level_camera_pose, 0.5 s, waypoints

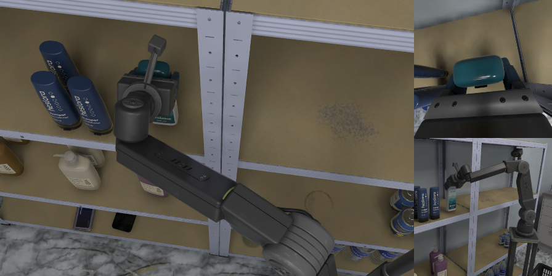R -113 829 502, 11 64 77, 99 1 -14, 65. Camera 2036, -2 91 42, 100 2 0
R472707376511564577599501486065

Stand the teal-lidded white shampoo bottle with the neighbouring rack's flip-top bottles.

R472711376511563577599501485060
